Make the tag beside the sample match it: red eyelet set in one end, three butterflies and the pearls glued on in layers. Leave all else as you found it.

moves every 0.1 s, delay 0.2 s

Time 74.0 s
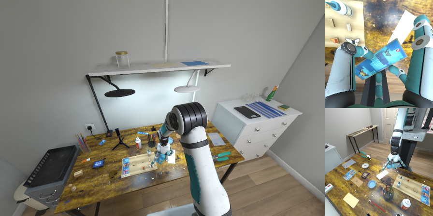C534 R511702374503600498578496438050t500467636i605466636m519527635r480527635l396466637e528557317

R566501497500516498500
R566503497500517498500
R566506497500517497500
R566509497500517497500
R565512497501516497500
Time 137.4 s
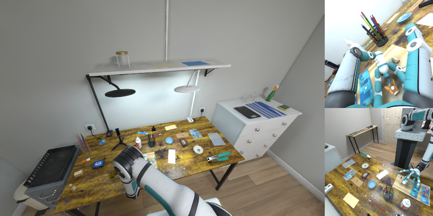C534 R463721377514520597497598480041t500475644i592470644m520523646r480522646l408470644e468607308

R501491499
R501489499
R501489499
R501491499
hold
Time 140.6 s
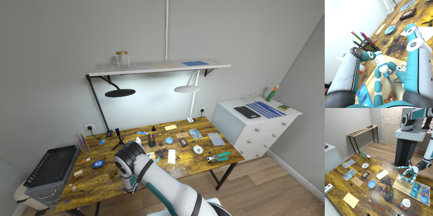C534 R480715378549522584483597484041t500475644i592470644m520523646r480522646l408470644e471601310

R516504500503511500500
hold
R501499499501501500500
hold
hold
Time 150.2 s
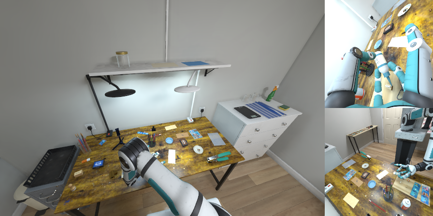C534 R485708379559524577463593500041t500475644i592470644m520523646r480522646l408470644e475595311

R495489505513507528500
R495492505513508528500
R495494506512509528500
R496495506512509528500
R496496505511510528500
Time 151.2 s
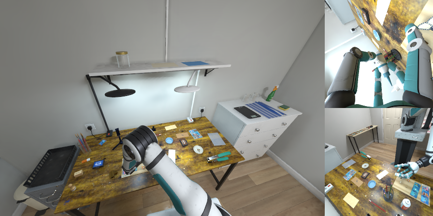C534 R478701386547547575415502552041t500475644i592470644m520523646r480522646l408470644e483580310

R495502505508514527500
R496503505508514527500
R496504506508515527500
R496506505508516526500
R495507505507517526500
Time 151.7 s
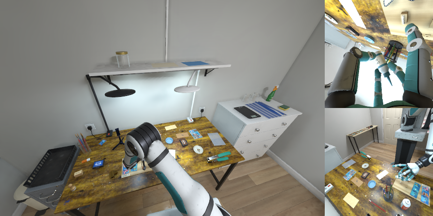C534 R475704389540557572443455568041t500475644i592470644m520523646r480522646l408470644e486578312

R495508505506517526500
R495510506506517526500
R496514505506518525500
R495520505505518524500
R496524505504518523500
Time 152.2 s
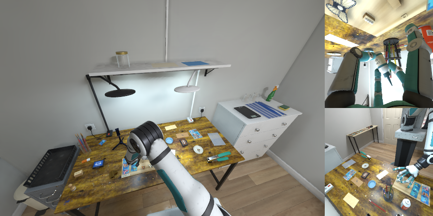C534 R471710392533566567495430572041t500475644i592470644m520523646r480522646l408470644e487580315

R498525503503514517500
R499522502502509511500
R499513500501504506500
hold
hold
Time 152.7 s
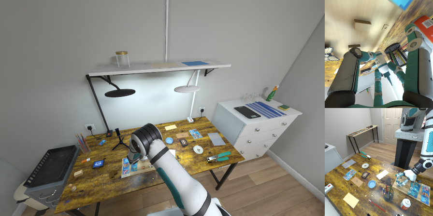C534 R470722393529572563530430565041t500475644i592470644m520523646r480522646l408470644e486587319

hold
hold
hold
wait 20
R501502500502500499500
R501505500503500499500
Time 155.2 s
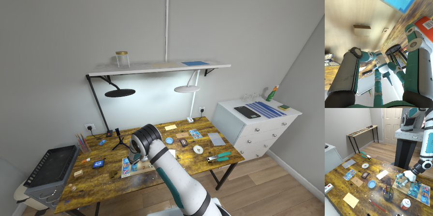C534 R469722394529572564530430565041t500475644i592470644m520523646r480522646l408470644e486587319

R501508499504500499500
R501507499504500499500
R501506499
R501503499
R502500499497500501500
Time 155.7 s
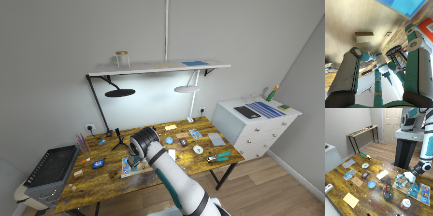C534 R470726394530568567528426561041t500475644i592470644m520523646r480522646l408470644e484592320

R502499499495500502500
R502499500493500503500
R501498499492500504500
R501497499491500504500
R501497500491500504500
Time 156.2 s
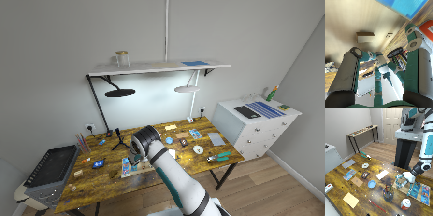C534 R470726393527575561531433568042t500475644i592470644m520524646r480523646l408470644e486589321

R501498500494500503500
hold
R501499499
hold
hold
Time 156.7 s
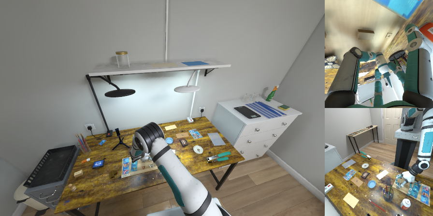C534 R469726393525581554533441573042t500475644i592470644m520524646r480523646l408470644e489587321

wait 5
Rt500498500i504499498m497500499r503500499l497499498
Rt500493502i512496492m499503500r501504500l488497493
Rt500490503i513496492m501505501r499506501l483495488
Rt500491502i513496491m501505501r499506501l487496491
Ri510497492m500504501r499505501l491497493
Ri508497493m500503500r499503500l495498496
Rm500501500r500501500l496499496
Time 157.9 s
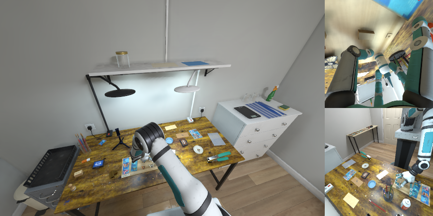C534 R469726393525581554533441573055t500465647i606466635m522528647r479529647l392465633e489587321

hold
Rr500499500
Rl499499500
Rl500500501
Rl500500501
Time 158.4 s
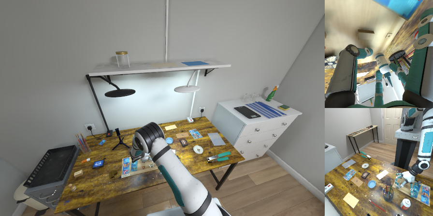C534 R469726393525581554533441573058t500463647i613463629m522530647r478530647l387464629e489587321

Rt500499500r500501500
R501498499499500501500t500498500m501502500r499502500
R500498499498500501500t500499500m501500500r500501500l499500499
R500498498t500497500m502503500r498503500
Rt500499500m500501500r500501500
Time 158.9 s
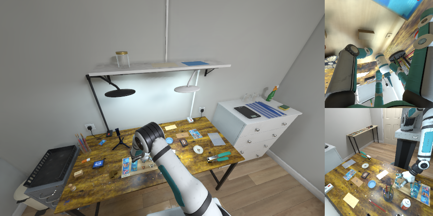C534 R469725393524582552534442574060t500462647i613463629m522531647r478531647l388464630e489586321

Rt500496500m502503500r498503500l498499498
R501499498m502503500r498503500
Rt500497500
hold
hold
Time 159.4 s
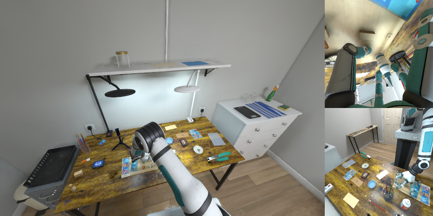C534 R469725392524582552534442575069t500458647i613463629m525535647r475535647l387463629e489586321

hold
R500497498l501500500
R499494495t500499500
R497490491l500500499
R496487488l498499498
R495483487l498499498
R495479487
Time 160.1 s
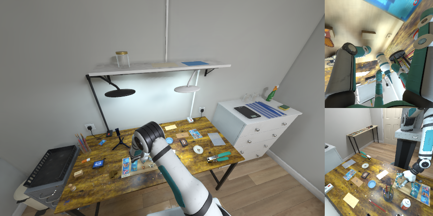C534 R468723390524582552534442574070t500457647i613463629m525535647r475535647l391464632e489583318

R496470488l496499496
R497461490l496499496
R498462492
R499471494
R500484497
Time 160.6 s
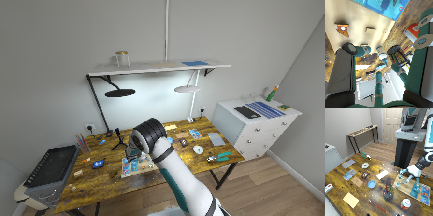C534 R465706384524582553534442574070t500457647i613463629m525535647r475535647l390464632e492570311

R500494498
hold
hold
hold
Rt500496501m503504501r497504501
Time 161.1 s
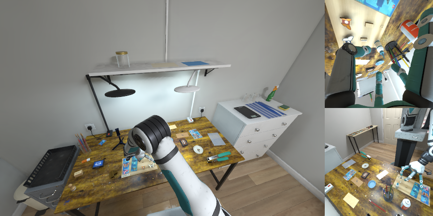C534 R465702383524582552534442575070t500457647i613463629m525535647r475535647l390464632e493568309

Rt500482504m511515503r489515503
Rt500469503m520528502r482524502
Rt500464499m522530499r477531499
Rt500472496m517523497r483523497
Rt500485497r490514497
Rt500493498m504505498r496506498
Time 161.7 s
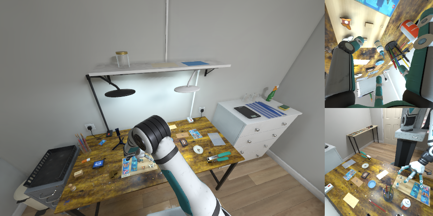C534 R465702383524582552534442575142t500421649i613463629m546564649r454564650l390464632e493568309

hold
hold
R502497499498495498500t500503500r500499500l497499497
R503496498496490495500t500509500m498497500r502496500
R504496497493485492500t500512500m496494500r504494500
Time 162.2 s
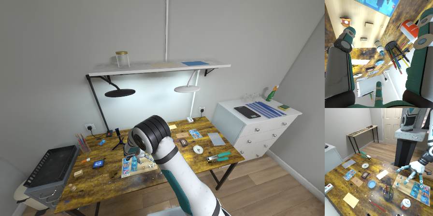C534 R465702383524582552533443575158t500410646i613463629m553572647r447573647l390464632e494568309

R505497496491481490500t500511500m494492500r506493500
R505497495491479490500t500508500m494492499r506492499
R505497495491478490500t500506500m494492499r506492499
R505498495491478490500t500504500m494492500r506492500
R505499495491477490500t500504500m494491500r506492500
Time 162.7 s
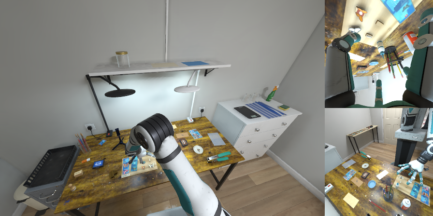C534 R466701381521585548497452588135t500426647i613463629m545562647r455562647l390464632e497565308

R504500496491477490500t500505500m493491500r506491500
R505500496491477490500t500507500m493491500r506491500
R505499495491477491500t500508500m493491500r506491500
R505499495492477491500t500508500m493491500r507491500
R505500495492477492500t500507500m493490500r507491500
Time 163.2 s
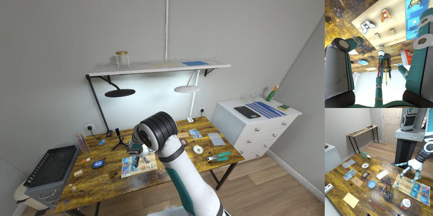C534 R468701379518589541452471583108t500434647i613463629m535549646r464549647l390464632e499563308

R505501495492477492500t500507500m493490500r507490500
R505501495492476492500t500508500m493490496r507490496
R505501496492476492500t500509500m493491492r507490492
R505500496492476493500t500510500m494491488r507491488
R504500495492476493500t500511496m494492490r506492490
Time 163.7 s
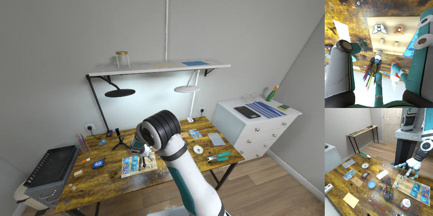C534 R470702376516593534415495553071t500448647i613463629m523532643r476532643l390464632e501562309

R505501495493476494500t500511492m494492494r506492494
R505502495493475494500t500511489m495493497r505493497
R505502495493475494500t500510490m498497499r502498499
R505502495493475495500t500510494m498497500r502497500
R505502495493475495500t500509497
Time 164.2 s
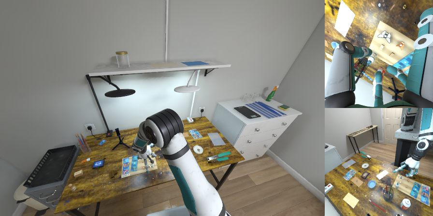C534 R472703374513595529401509514043t500465637i613463629m515521633r484522633l390464632e503561309

R505502495493475495500t500503501m500499500r500499500
R505502496494475495500t500499500i498501502m497495497r503495497l499500499
R505502496494475496500t500494500i501500500m500499500r501499500l498499498
R505503495494475497500t500499499
R505503495494475497500t500504499m501502501l497499497
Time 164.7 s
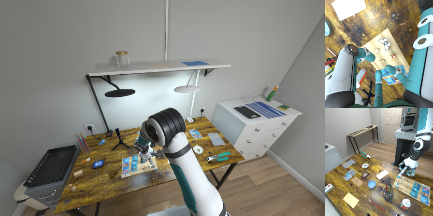C534 R474705371510597521409517462033t500471633i612464630m513518631r487518632l390464632e505561310

R505503495494474497500t500505497i499500501m499499498r501499498l498500498
R504504496494474497500t500513493i497501502m494492494r506492494l501501501
R504504496495474498500t500502501i501500499m500501501r499501501l498499498
R505504495495474498500t500502500i500500499m499499500r501499500l498499498
R505505495495475499500t500496504i503499498m503505504r497505503l496499496
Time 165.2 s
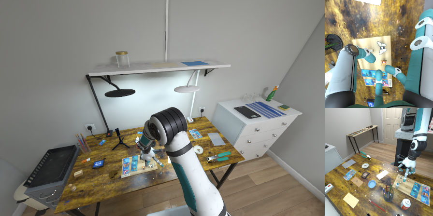C534 R476707369507599515435516426022t500480629i610464632m511515629r489515630l391465633e506562312

R505506495495475499500m502503502l496499496
R505506496495474499500
R505507495495474500500t500499500l497499497
R505508495496474500500r499500500
R505510495496474500500
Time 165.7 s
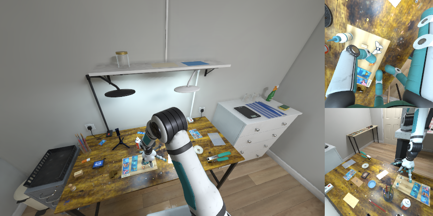C534 R478711367504600508477508403031t500476633i613463629m514519633r487519632l390464632e507564315

R505514496496474501500
R505517496496476501500l496499496
R504518496497481501500
R503516497498488501500l497499497
R502509498499494501500l498499498
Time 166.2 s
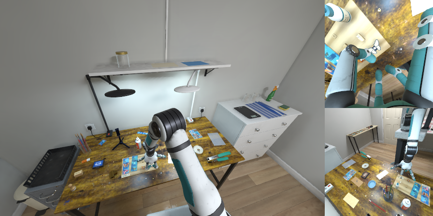C534 R480718365501600501523501403032t500476632i613463629m514519633r486519632l389464631e507569320

R501502499
Rl497499497
hold
R501499500
R500503502
R499507505
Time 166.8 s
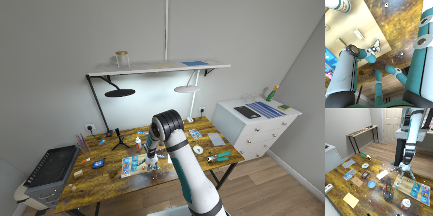C534 R480722364500600500531500405032t500476632i613463629m514519633r486519632l389464631e506570321

R498512508
R498515509
R498515508
R499513505
R500511501
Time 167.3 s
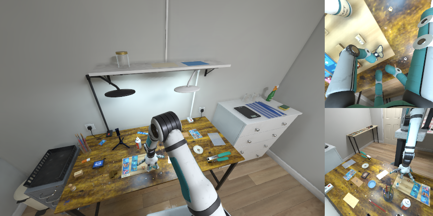C534 R479728368500600499531499405032t500476632i613463629m514519633r486519632l389464631e504577326

R501508500
R501505499
hold
R501500499
Rt500502500m499498500r501499500l499500499
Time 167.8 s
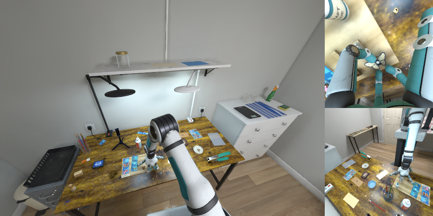C534 R479733369500600500531500405032t500476632i613463629m514519633r486519632l389464631e503580328

Rt500505500m497496500r503496500
hold
Rt500500499i499500501m500500499r500500499
Rt500499499i497501503m501501499l500500499
Rt500502499i496501504m499499499r501499499l501500500
hold
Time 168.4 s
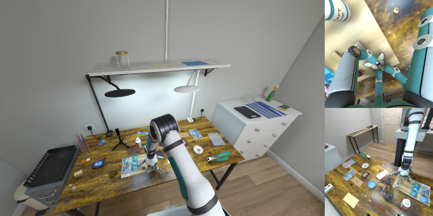C534 R479733369500600500531500405025t500479632i613463629m512516632r488517632l390464632e503580328

Rt500500501i502499498m500500501r500500501l495498495
Rt500499501
Rt500501500i502500498m500499500r500500501l495498495
Ri499501501r501499500l497499498
Ri498501502l498500499
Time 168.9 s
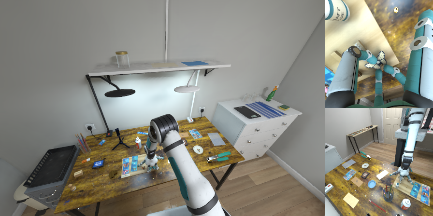C534 R479733369500600500531500405024t500480632i612464630m512516632r488517632l392465633e503580328

R501498499l499500499
R501495500
R499490500i499500500
R496486500500501500500
R485485501500502500500l498499498
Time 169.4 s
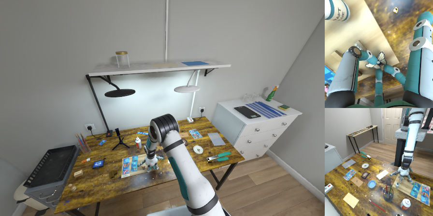C534 R478731369500600500531500405022t500481632i609465633m511515632r489516632l393466635e504579327

R474486503500503500500
R466490505500504500500
R461494506500505500500
R459497506500505500500
R459499507500505501500
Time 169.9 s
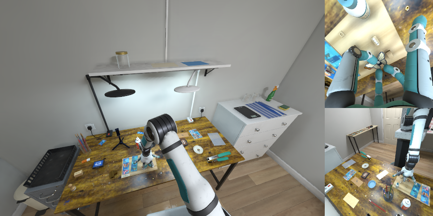C534 R466726371500600500525500403022t500481632i604466637m511515632r489516632l394466635e498579324

R459502506500505501500
R461504506500504500500
R470506504500503500500
R481506503500503501500
R491503501
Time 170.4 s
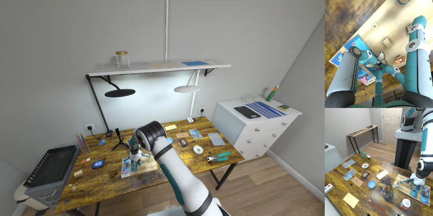C534 R443728374501600499517499401022t500481632i604466637m511515632r489516632l394466635e489590323

hold
hold
hold
R501501499501503500500
R501503499500506500500
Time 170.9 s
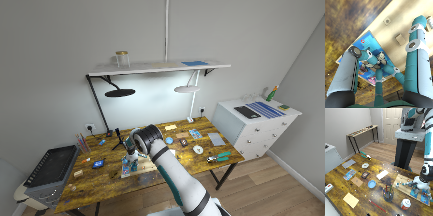C534 R440729375500600499514499401022t500481632i604466637m511515632r489516632l394466635e487592323

R500505498500508500500
R500506498500509500500
R501506498500506500500
R501504499500503500500
R501502499
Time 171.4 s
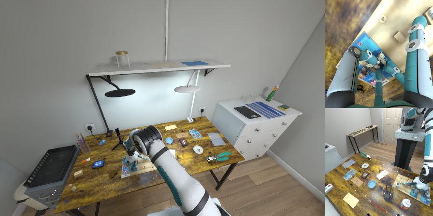C534 R440732374500600499502499400022t500481632i604466637m511515632r489516632l394466635e487594323

R501501499
hold
Rm499499500
hold
hold
Ri503499498l499500499
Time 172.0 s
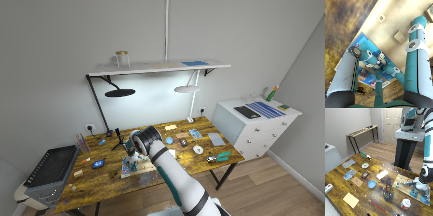C534 R440733374500600499502499400022t500481632i604466637m511515632r489516632l394466635e486595324

Ri501500500m501500500l499500500
Rt500499500m501501500r500501500
Ri499500501r499501500
Rt500498500m501502500l500499500
Rr499501500l500499500
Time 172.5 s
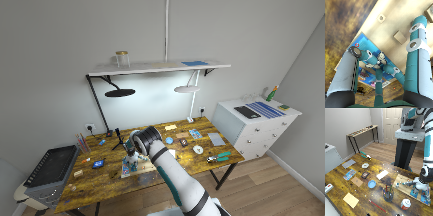C534 R440733374500600499502499400023t500480632i604466637m511515632r489516632l394466635e486595324

Rr499501500
Rl500501500
Rm501501500
Rt500499501
hold
